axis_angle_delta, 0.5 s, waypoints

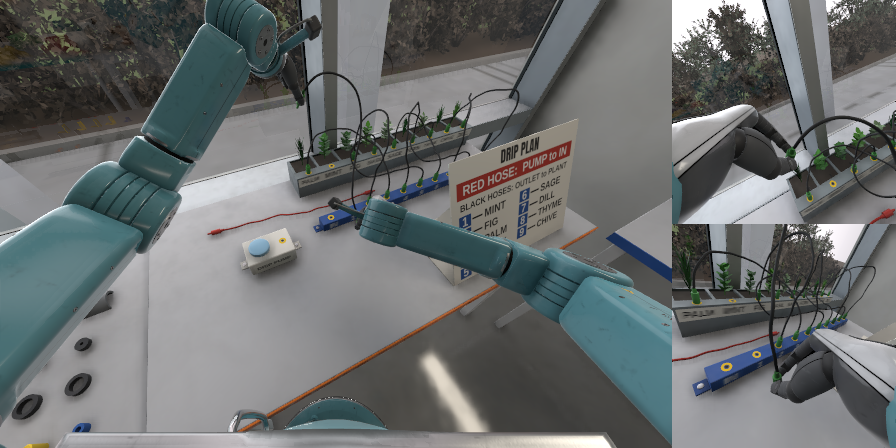R 551 -65 80, 26 33 -91, 82 -58 2, 2, tips 13 35 124, 16 59 126, 7 45 66. L 710 80 329, 31 -35 -89, -91 -38 -16, 2, tips 12 -35 124, 16 -59 126, 7 -45 65. Base. Head 0 50. Camera 148 -2 553, 64 0 -77, 0 -100 0

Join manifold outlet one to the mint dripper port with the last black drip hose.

right position: -0.1 0.1 0.1; rotation: -0.80 -0.60 -0.05 0.1; gripper: 0.0; thumb: 0.1 0.7 -0.2; index: 0.1 -0.8 -0.3; middle: 0.0 0.0 0.0
left position: -0.1 0.2 0.1; rotation: -0.78 -0.62 0.07 0.2; gripper: 0.0; thumb: 0.2 -0.8 -0.2; index: 0.1 0.7 -0.2; middle: 0.0 0.0 0.0
base: 2.5 -2.2 -0.9
